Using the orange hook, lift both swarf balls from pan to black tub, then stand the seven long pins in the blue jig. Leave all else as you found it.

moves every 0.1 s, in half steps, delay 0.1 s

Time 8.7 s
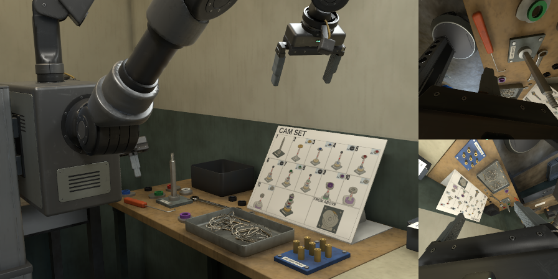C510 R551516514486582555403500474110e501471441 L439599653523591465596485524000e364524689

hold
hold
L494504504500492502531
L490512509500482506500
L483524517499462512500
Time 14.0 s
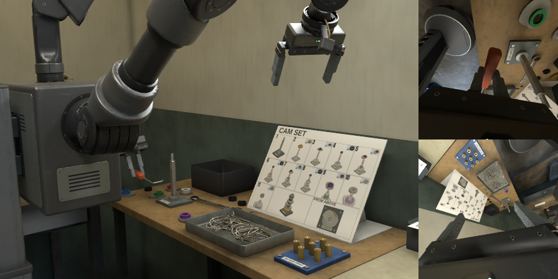C510 R551516514486582555403500474110e501471440 L440598652527591468592485536021e362524689

L560466436506564470500
L560470436506562468500e560482498
L560470436506562468500e562486498
L560468436506562466500e562490496
L560468436506562464500e562494494
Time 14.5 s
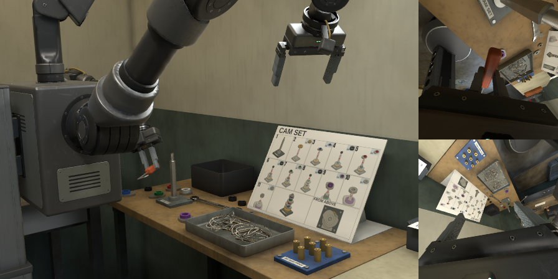C510 R551516514486582555403500474110e501471441 L454590636529586457591461483021e377521689

L560470438508558463500
L560468436508558461500
L560468436508558459500
L560468438508556459500
L560468436507556457500
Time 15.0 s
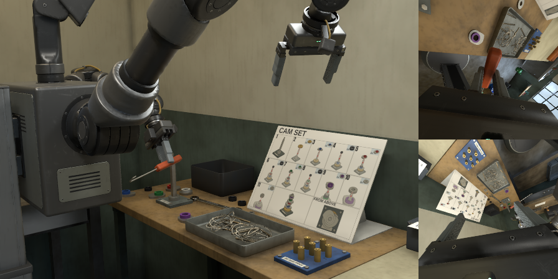C510 R551516514486582555403500474110e501471441 L469582620530579447554440441021e393519686

L560468436507554455500e561494482
L558470436507554453500e559492480
L558468438509552453500
L558468438509550451500
L560468438509550451500
